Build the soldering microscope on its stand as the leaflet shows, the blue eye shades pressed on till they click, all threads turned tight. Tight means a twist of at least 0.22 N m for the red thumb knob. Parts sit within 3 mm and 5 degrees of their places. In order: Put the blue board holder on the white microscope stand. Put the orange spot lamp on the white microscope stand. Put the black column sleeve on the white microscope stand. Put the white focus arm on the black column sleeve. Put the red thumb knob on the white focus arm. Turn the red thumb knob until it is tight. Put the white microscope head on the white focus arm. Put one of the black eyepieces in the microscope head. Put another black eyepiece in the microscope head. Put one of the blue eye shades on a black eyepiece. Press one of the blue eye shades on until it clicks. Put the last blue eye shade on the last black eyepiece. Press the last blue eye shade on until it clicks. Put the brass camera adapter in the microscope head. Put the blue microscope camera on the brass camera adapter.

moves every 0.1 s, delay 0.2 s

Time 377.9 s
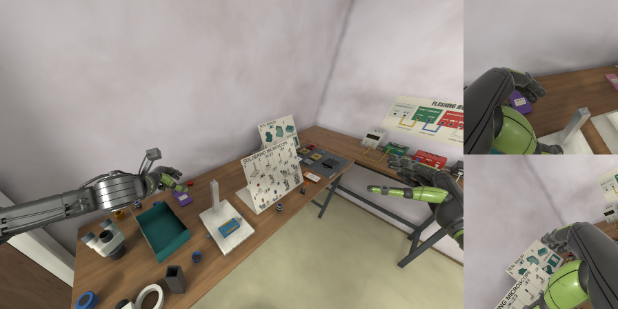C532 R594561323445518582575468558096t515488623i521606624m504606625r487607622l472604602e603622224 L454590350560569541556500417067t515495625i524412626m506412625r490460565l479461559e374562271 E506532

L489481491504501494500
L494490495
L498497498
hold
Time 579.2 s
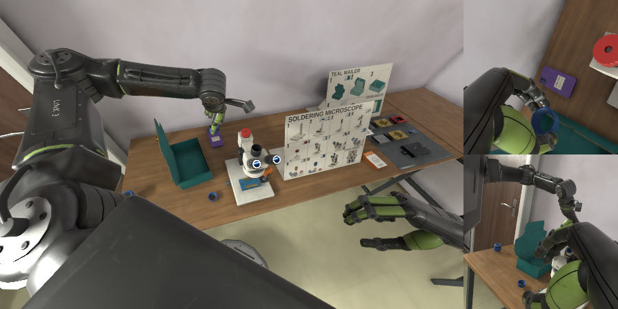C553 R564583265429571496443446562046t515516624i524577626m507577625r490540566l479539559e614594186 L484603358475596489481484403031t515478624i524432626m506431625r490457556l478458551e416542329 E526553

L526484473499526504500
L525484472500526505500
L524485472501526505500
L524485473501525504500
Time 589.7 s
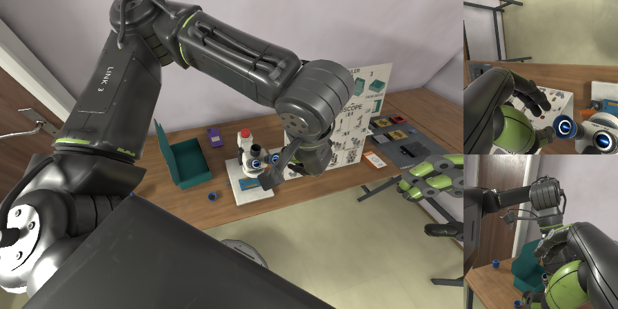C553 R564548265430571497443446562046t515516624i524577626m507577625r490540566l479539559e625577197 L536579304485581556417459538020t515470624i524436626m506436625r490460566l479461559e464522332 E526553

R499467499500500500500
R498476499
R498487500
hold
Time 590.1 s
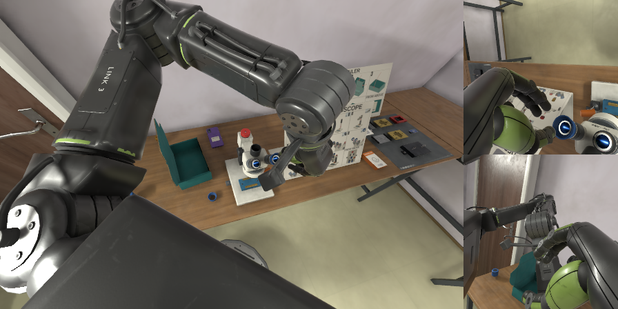C553 R564532264430571496443446562046t515516624i524577626m507577625r490540566l479539559e628568207 L536579304485581556417459538020t515470624i524436626m506436625r490460566l479461559e464522332 E526553

hold
R498499499
B500500501
B500499509
B500496524
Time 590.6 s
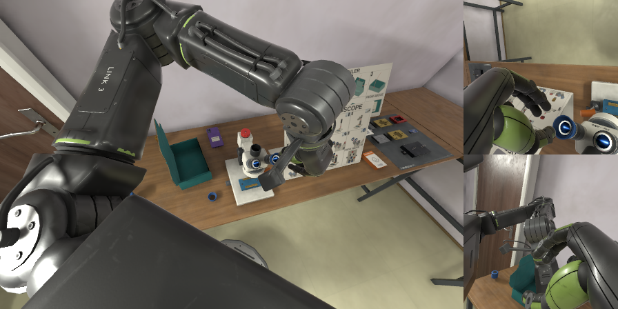C553 R564529265429571496443446562046t515516624i524577626m507577625r490540566l479539559e629566209 L536579304485581556417459538020t515470624i524436626m506436625r490460566l479461559e464522332 E526553

B499493540
B499491553
B500489562
B500488565
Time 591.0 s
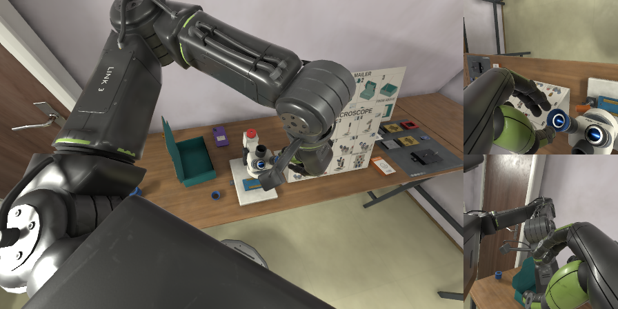C553 R564529265429571496443446562046t515516624i524577626m507577625r490540566l479539559e629566209 L536579304485581556417459538020t515470624i524436626m506436625r490460566l479461559e465522332 E526553

B499489565
B499490561
B500492551
B500494537
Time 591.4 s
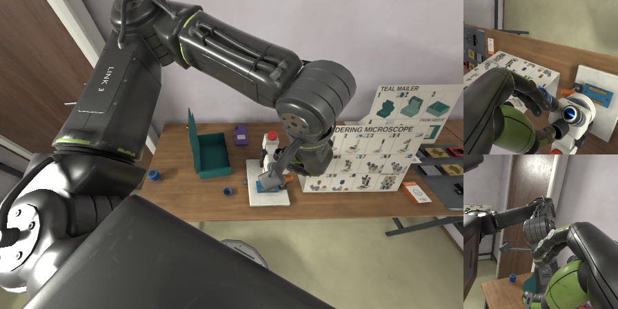C553 R564529265429571496443446562046t515516624i524577626m507577625r490540566l479539559e628567209 L536579304485581556417458538020t515470624i524436626m506436625r490460566l479461559e464522332 E526553

B499496520
hold
hold
hold
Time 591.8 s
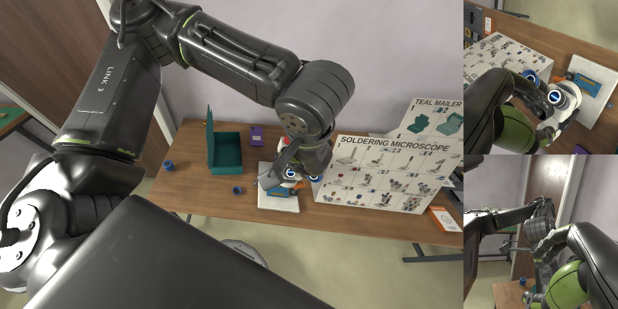C553 R563529265429571496443446562046t515516624i524577626m507577625r490540566l479539559e629566209 L536579304485582556417459538020t515470624i524436626m506436625r490460566l479461559e464522332 E526553

hold
hold
hold
hold
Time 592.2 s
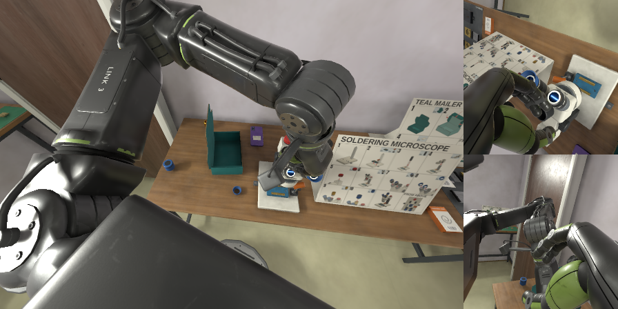C553 R563529265429571496443446562046t515516624i524577626m507577625r490540566l479539559e629566209 L536579304485581556417459538020t515470624i524436626m506436625r490460566l479461559e464522332 E526553

L496490501499498499500t500504500i500496500m500496500
L492483503497494497500t500516500i500484500m500484500
L485493508494488494500t500522500i500478500m500479500
L478508512490483491500
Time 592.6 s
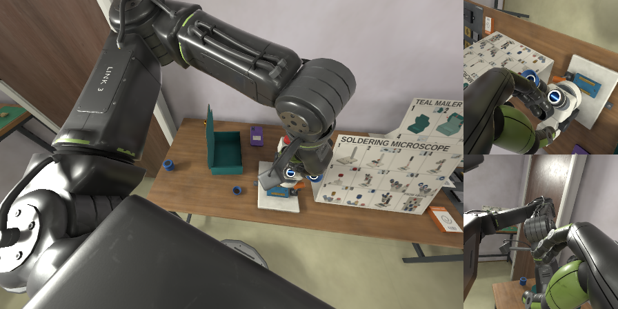C553 R564529265429571496443446562046t515516624i524577626m507577625r490540566l479539559e629566209 L535578305484582555417459537021t515471624i524435626m506435625r490460566l479461559e463521332 E526553

L476519515489480490500
L477524517489480490500
L482525521489480490500m500499500
L487525524489480491500
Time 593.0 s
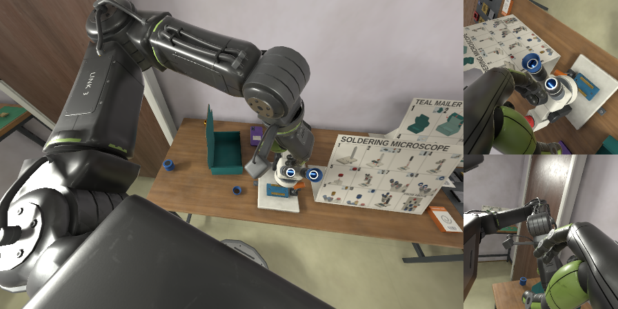C553 R563529265429571497443446562046t515516624i524577626m507577625r490540566l479539559e629566209 L529579308483589543407472523062t515492624i524414626m506415626r490460566l479461559e449527335 E526553

L486528526489480491500
L483532527489480490500e459529492
L481536523490481491500
L480539518492484492500
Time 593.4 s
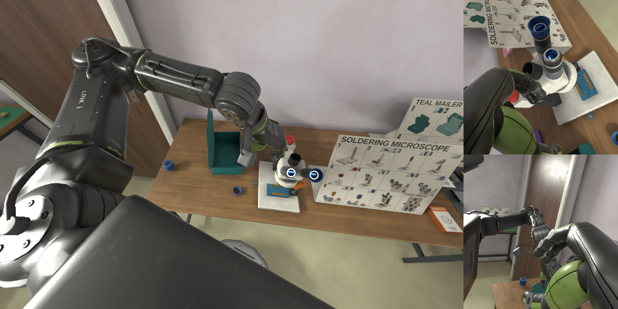C553 R564529265429571497443446562046t515516624i524577626m507577625r490540566l479539559e629566209 L521593319488597519401489493065t515493624i524413626m506413625r490460566l479461559e432541335 E526553

L481542510494487493500
L482544503495490495500
L485545496496493496500
L487545491498495497500
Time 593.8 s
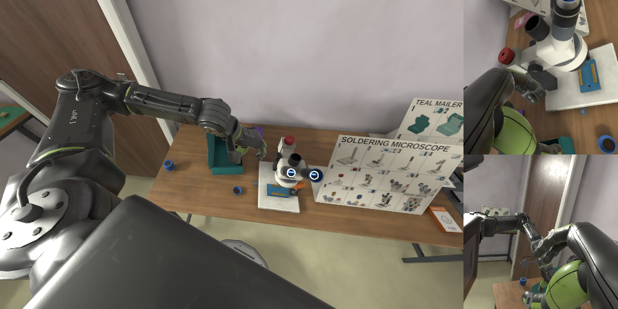C553 R564529265429571497443446562046t515516624i524577626m507577625r490540566l479539559e629567208 L514608326496600505404497471065t515493624i524413626m506413625r490460566l479461559e417553330 E526553

L489543486e496520494
L491542484500499499500
L495540490
L498536496500500500500
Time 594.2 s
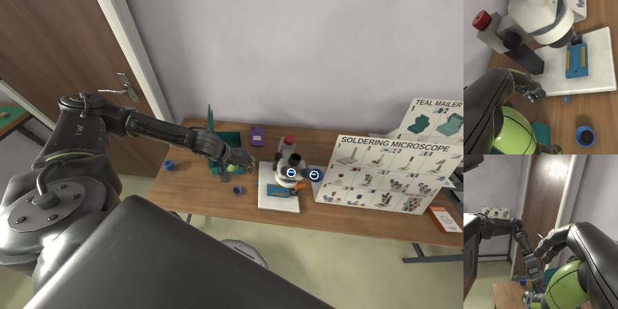C553 R564529265429571497443446562046t515516624i524577626m507577625r490540566l479539559e629567209 L507631323500600500408500462065t515493624i524413626m506413625r490460566l479461559e412563326 E526553

L499528499
L500519500
L500510500
hold
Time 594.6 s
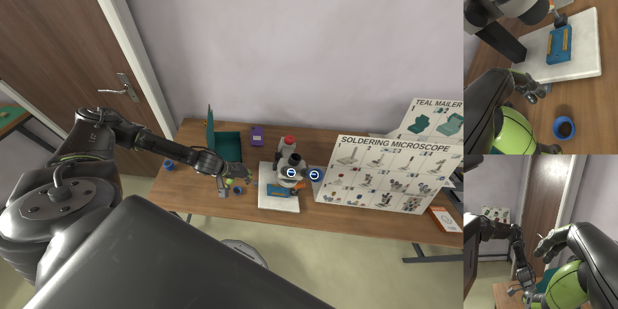C553 R564529265429571496443446562046t515516624i524577626m507577625r490540566l479539559e629566209 L506647321500600499408500461065t515493624i524413626m506413625r490460566l479461559e413572324 E526553

hold
hold
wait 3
L500499499
hold
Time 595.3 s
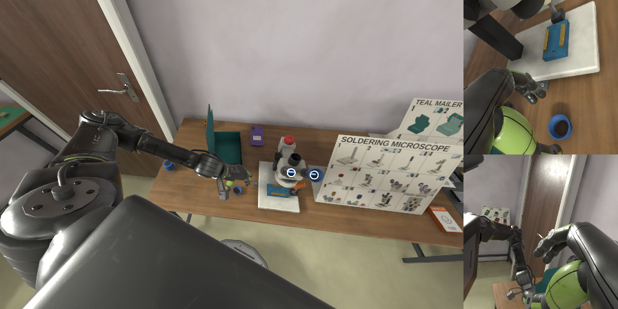C553 R564529265429571496443446562046t515516624i524577626m507577625r490540566l479539559e629567209 L506650321500600500408500461065t515493624i524413626m506413625r490460566l479461559e413574324 E526553

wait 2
L499508499t500495500i500503500m500505500
L499517499
L499520499t500495500i500504500m500505500
L499518499t500496500i500504500m500505500
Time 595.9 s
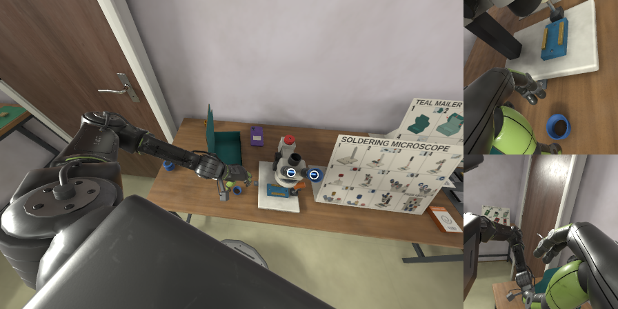C553 R564529265429571496443446562046t515516624i524577626m507577625r490540566l479539559e629566209 L506653321500600500408500461061t515491624i524415626m506416626r490460566l479461559e414575324 E526553

L499516499t500496500i500504500m500505500
L499513499t500496500i500504500m500505500
L499507500t500496500i500505500m500505500
Lt500496500i500505500m500505500
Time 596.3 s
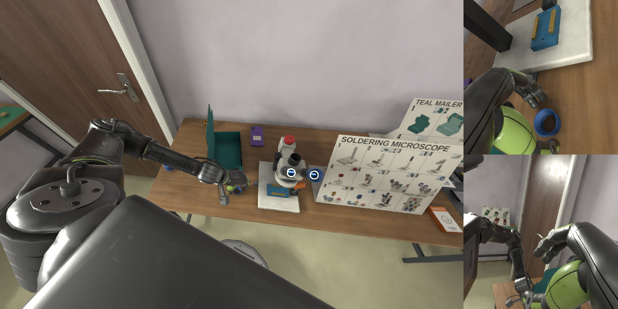C553 R564529265429571496443446562046t515516624i524577626m507577625r490540566l479539559e629566209 L506660320500600500408500461051t515486624i524419626m506422626r490460566l479461559e415579323 E526553

Lt500496500i500506500m500505500
L499499499t500496500i500506500m500506500
Lt500496500i500506500m500506500
Lt500496500i500507500m500506500
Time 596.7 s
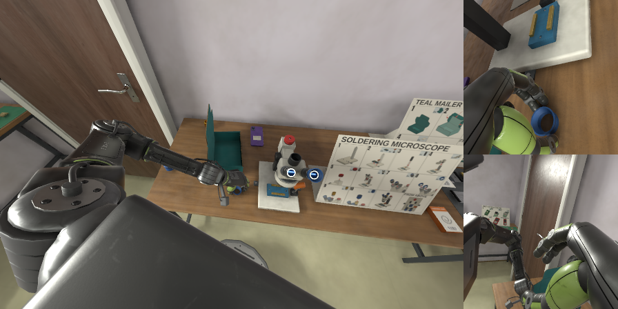C553 R564529265429571496443446562046t515516624i524577626m507577625r490540566l479539559e629566209 L506662321500600500408500461038t515481624i524427626m506429626r490460566l479461559e415580323 E526553

Lt500501500i500507500m500500499
Li500507500
Lt500494499i500502499m500504499
Lt501486498i499503499m500507499r500499498l500500498
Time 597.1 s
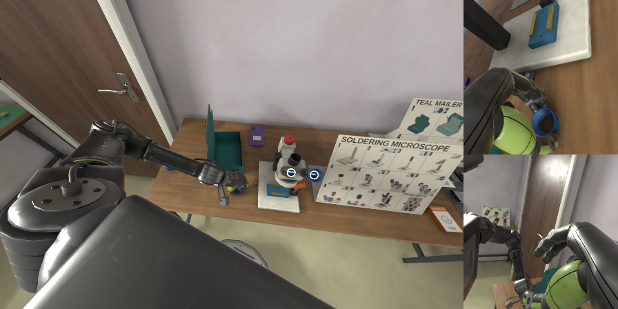C553 R564529265429571496443446562046t515516624i524577626m507577625r490540566l479539559e629566209 L506662321500600500408500461034t515481625i524434626m506432625r490460566l479461559e415580323 E526553

Lr500500497l501500497
Lt501486498i499506498m500507498
L500497499t501486497r500500497l501499497e502496503
L500487499r500500497
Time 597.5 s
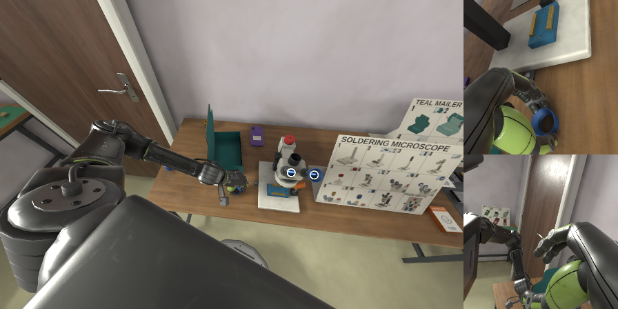C553 R564529265429571496443446562046t515516624i524577626m507577625r490540566l479539559e629567209 L506662321500600500408500461031t515479625i524434626m506433626r490460564l479461558e415580323 E526553

L500475500t501485497m499508497r500500497l500500498
L499462499r500500497l500500498
L500453499i499507498l500500498
L501449503t501484497m500509497r499499498l500499498
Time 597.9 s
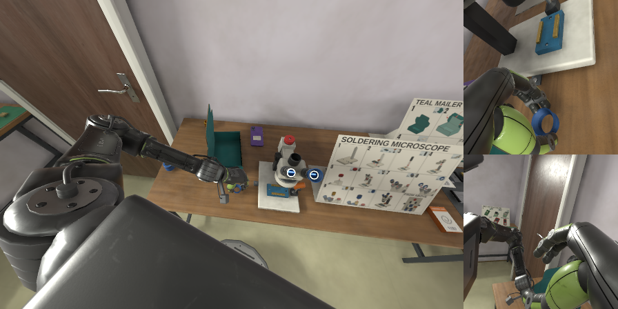C553 R564529265429571496443446562046t515516624i524577626m507577625r490540566l479539559e629567209 L506655320500600500408500461030t515479624i524434625m506433626r491460560l479460554e415577324 E526553

L503449507t501482496i499508498r499499498
L505450511m500510497l500499499e499471506
L507450515m500510496r500499499l500499499e504469507
L507449515e503472505
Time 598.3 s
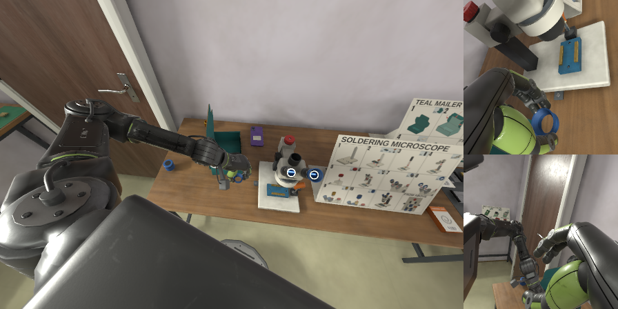C553 R564529265429571496443446562046t515516624i524577626m507577625r490540566l479539559e629567209 L507632323501600500408501461030t515479624i524435625m506433625r490459557l479459552e411566325 E526553

L506448512
L504448507500501501500t502481496r500499499
L503447502501502501500
L504448495502504501500
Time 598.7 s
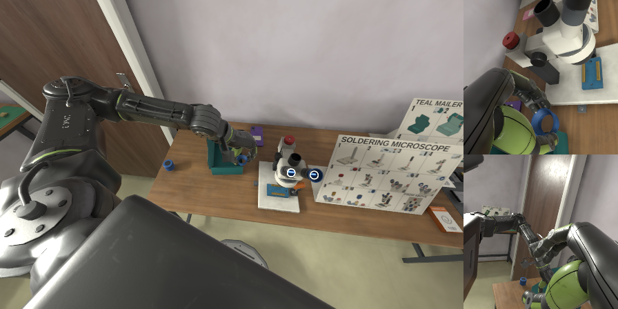C553 R564529265429571496443446562046t515516624i524577626m507577625r490540566l479539559e629566209 L510612328501600500408501461030t515479624i524435625m506433625r490458557l478459551e412554327 E526553

L506448489503507502500
L509452481505512504500e518473507
L513457474507517505500e525470508
L515466469509521506500
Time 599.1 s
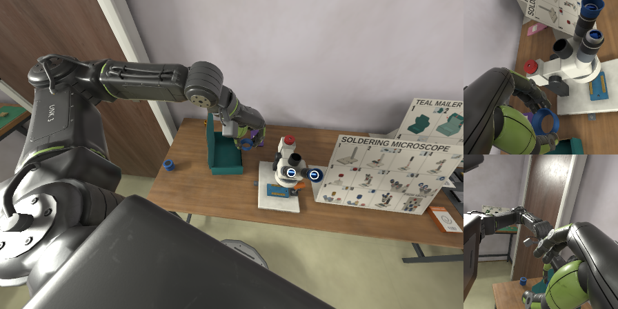C553 R564529265429571496443446562046t515516624i524577626m507577625r490540566l479539559e629566209 L513589327499600503405500467030t516479625i524435625m506434625r490458556l478459551e414544328 E526553

L516475467510523506500
L515482468511523506500
L514487469511524506500
L515489472510524506500
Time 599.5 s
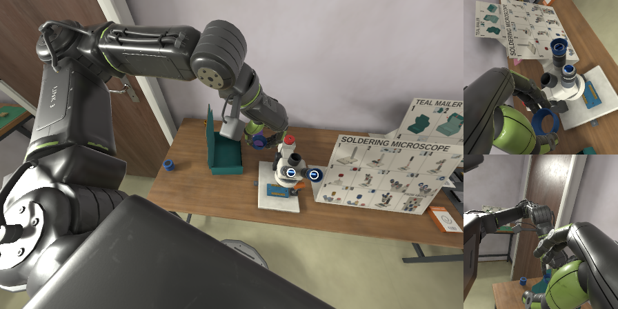C553 R564529265429571496443446562046t515516624i524577626m507577625r490540566l479539559e629566209 L520573313494598520400493501030t516479625i524435625m506434625r490458556l478459551e427532332 E526553

L517489475510524506500
L519489478510523506500e538481498
L520489479510523506500
L520492480510524506500
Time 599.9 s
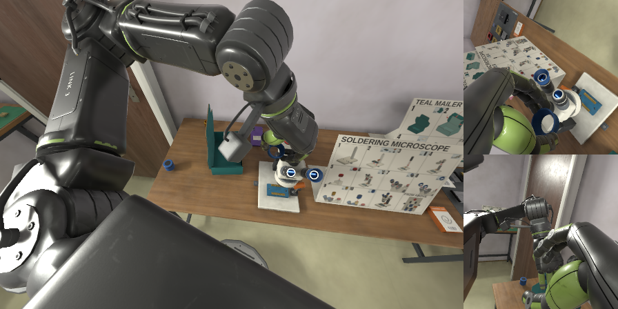C553 R564529265429571496443446562046t515516624i524577626m507577625r490540566l479539559e629566209 L528568302495592538408481535030t516479625i524435625m506434625r490458556l478459551e443524333 E526553

L519498482510524506500
L517516490509520505500
L514533499507516504500
L508539507504509502500t500481496r500499500
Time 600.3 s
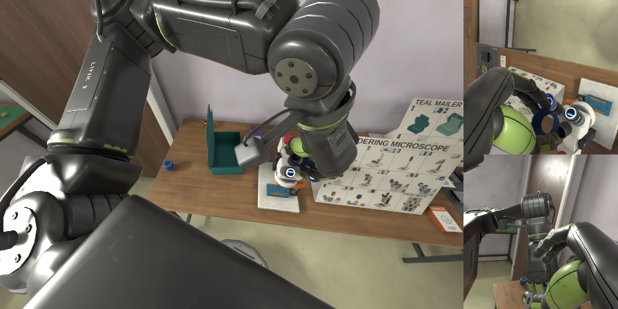C553 R564529265429571496443446562046t515516624i524577626m507577625r490540566l479539559e629567209 L537566295503585552428465561030t516479625i524435625m506434625r490458556l478459551e460518331 E526553

L502538510501503500500e502520507
L499531508500501499500
L498521506
L498510503
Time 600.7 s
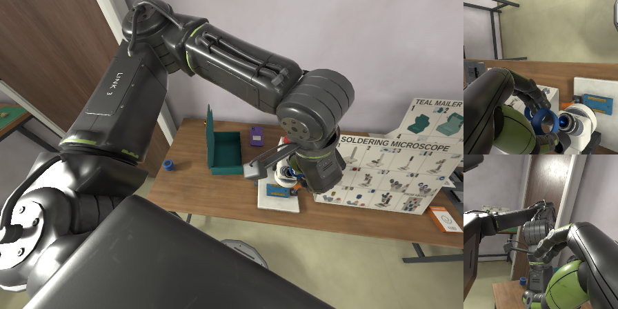C553 R563529265429571496443446562046t515516624i524577626m507577625r490540566l479539559e628566209 L541583298506582556437460566030t515479625i524435625m506433625r490457556l478459551e466526333 E526553

L499502500
hold
hold
L498504501502500499500
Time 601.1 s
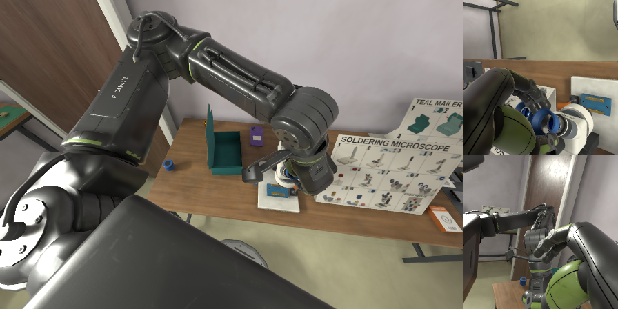C553 R563529265429571496443446562046t515516624i524577626m507577625r490540566l479539559e629566209 L541587299507582556437460566030t515479625i524435625m506433625r490457556l478459551e466529335 E526553

L498509502504501498500
L498508502
L499505503
L499504503501500500500
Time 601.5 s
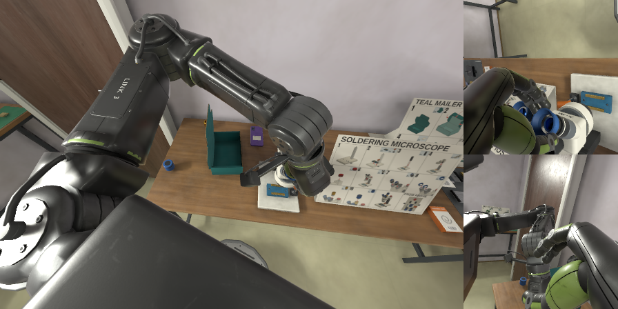C553 R563529265429571497443446562046t515516624i524577626m507577625r490540566l479539559e629566209 L541590300509580559437459566030t515479625i524435625m506433625r490457556l478459551e466530335 E526553

L499503502
hold
hold
hold
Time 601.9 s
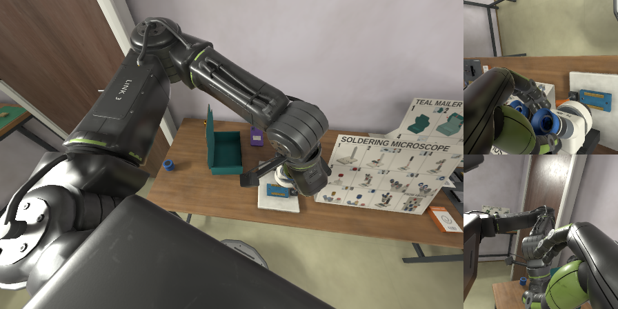C553 R564529265429571497443446562046t515516624i524577626m507577625r490540566l479539559e629566209 L541592301509580560437458565030t515479625i524435625m506434625r490457556l478459551e466531335 E526553

Lt501486497i499505499m500508497
Lt500495499i500502499m500503499
Lt500501500i500499500m500499500
Lt500503500i500497500m500497500
L498499500t500504500i500495500m500495500
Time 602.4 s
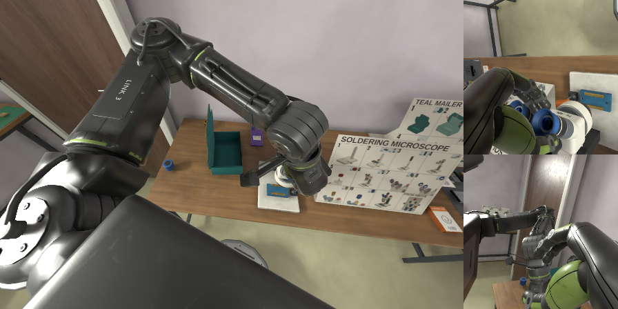C553 R564529265429571497443446562046t515516624i524577626m507577625r490540566l479539559e629566209 L541592301509580560437458565031t515480625i524435625m506433625r490457556l478459551e466531335 E526553

Lt500506500i500489500m500491500r500502503l500501501
Lt500502500i500492500m500493500r500503504l500502505
Lt500498500r500500505l500501504
Lr500501504
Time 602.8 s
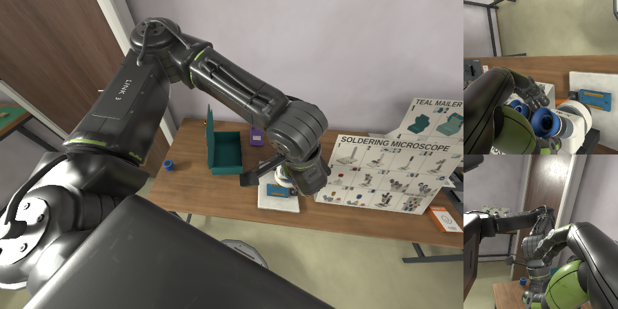C553 R564529265429571496443446562046t515516624i524577626m507577625r490540566l479539559e629566209 L541592301509580560437458565045t515486625i524426625m506426625r490458558l478459552e466531335 E526553

Lr500500502l500500502
L499498499r500500502
L499494497499499501500r500500502
L498490496l501500502
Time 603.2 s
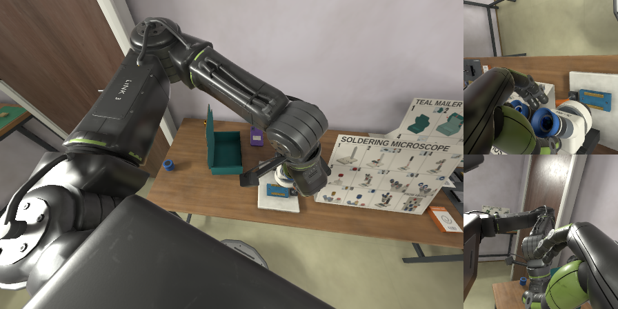C553 R563529265429571497443446562046t515516624i524577626m507577625r490540566l479539559e629566209 L541592301509580560437458565044t515483625i524424625m507423625r490459562l478460556e466531335 E526553

L498489495499499502500r500500502
L499490495499499502500
L499494497r500500502l500500501
hold
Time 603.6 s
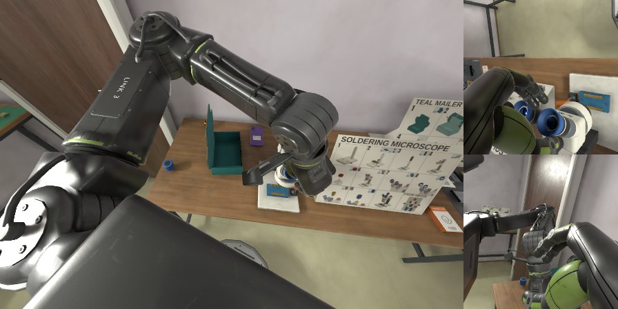C553 R563529265429571496443446562046t515516624i524577626m507577625r490540566l479539559e629566209 L541588299506581559437457565044t515483625i524424625m507423625r490459565l479460558e467529334 E526553

Ll500501501
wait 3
Lt500488500i499512500m500512500
hold
Lt500497500i500501500m500501500
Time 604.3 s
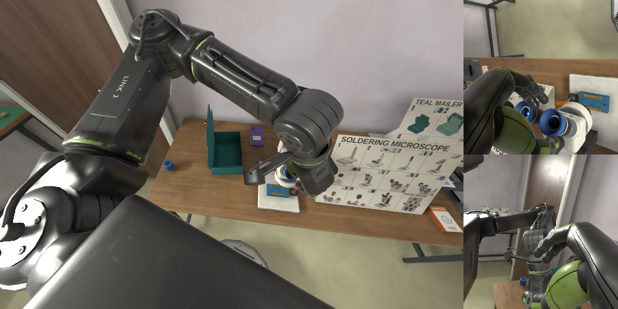C553 R563529265429571496443446562046t515516624i524577626m507577625r490540566l479539559e629566209 L541587299505581558437457565044t515483625i524424625m507423625r490459566l479461560e467528334 E526553

Lt501492498i500503499m500503499r500500498l500500499
Lt500497499r500500499
Lt501491498i499507499m500507499r500500498l500499498
Lt501488497i499507499m499507498r500500497l501499497
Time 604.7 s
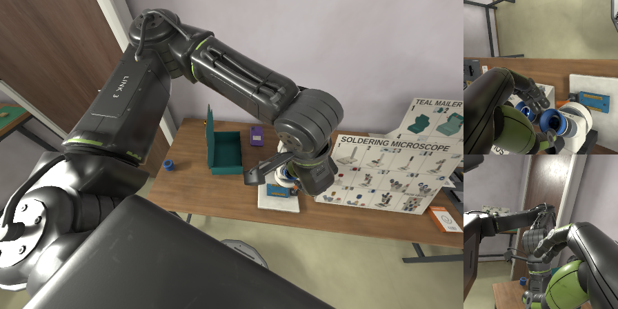C553 R563529265429571496443446562046t515516624i524577626m507577625r490540566l479539559e629566209 L541587299505581558437457565026t515473624i524432625m507431625r490459566l478461560e467528334 E526553

Lt501487496i499507498m499507498
Lt499504502i501498501m500499501r500500502l500501502
Lt499511503i501494501m501495502r500500502l500500502
Lt499511503i501495502r500500502l500500502
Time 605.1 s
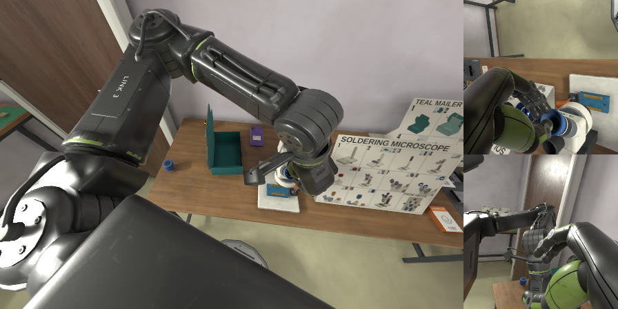C553 R563529265429571496443446562046t515516624i524577626m507577625r490540566l479539559e629566209 L541587299505581558437457565003t516459621i523441624m506441623r490459563l479460556e467528334 E526553

L499499500r500500501l500500501
L499500501
hold
L498502501
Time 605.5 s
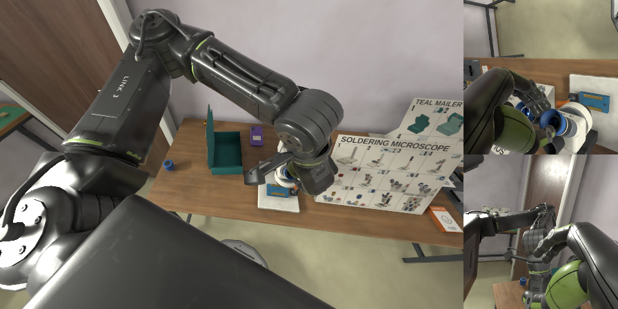C553 R563529265429571496443446562046t515516624i524577626m507577625r490540566l479539559e629566209 L541587299505581558437457565019t515470624i524436626m507436625r491460565l479461559e467528334 E526553

L499505503
L499506504
L499505504
L499506506i500499500
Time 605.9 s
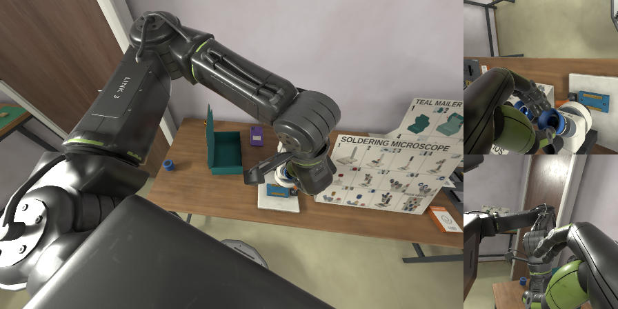C553 R563529265429571497443446562046t515516624i524577626m507577625r490540566l479539559e629566209 L541589300505581558437457565019t515471624i524436626m507436625r491460566l479461559e467530335 E526553

L499507507501499501500i500498500m499498502
L499507507502498502500t500499500
L499506507503498502500t500498500i500497501m500496503
L499504506t500497500i501496501
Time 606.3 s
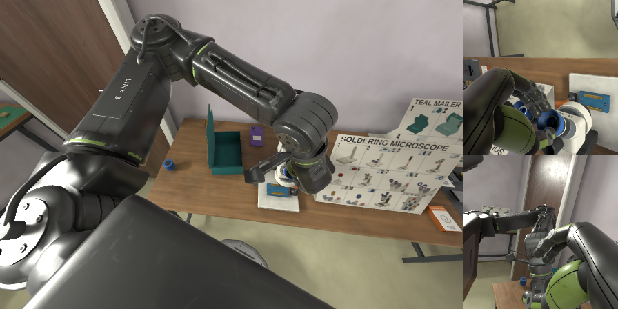C553 R564529265429571497443446562046t515516624i524577626m507577625r490540566l479539559e629567210 L542589301505581559437457565019t515472624i523438625m506438624r490460566l479461559e468530336 E526553

L498501504499500500500i501495501m500495503
L497498502m500494503
L497494499498500499500t500497499i500499500m500494503
L498494497t500499499i500501500m500495503
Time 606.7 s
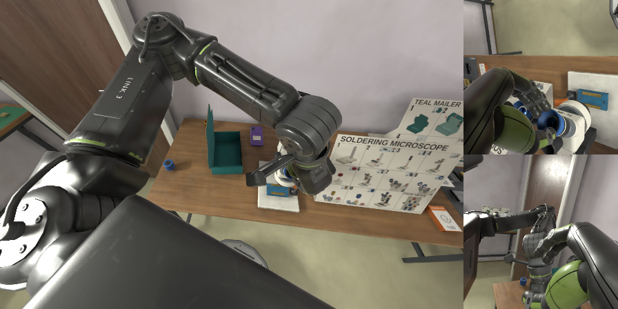C553 R563529265429571497443446562046t515516624i524577626m507577625r490540566l479539559e629567210 L542589301504580560437456564020t515472625i524435625m506438624r491460566l479461559e468530335 E526553

L498496497t500501500i500502500m500499501
Lm500503499
Lm500503498
L499499499
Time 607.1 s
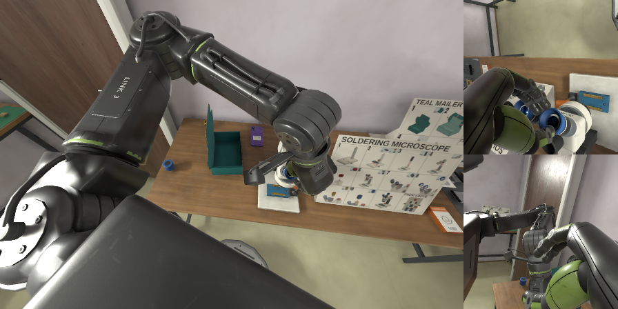C553 R564529265429571496443446562046t515516624i524577626m507577625r490540566l479539559e629566209 L541588299505581558436458565021t515470624i524435625m506432627r491460566l479461559e467529334 E526553

L498494496t500512500i500488500m500489499e501493498
L498485490t500523500i500477500m500479500
L498472486m500480500
L498460486m500489500
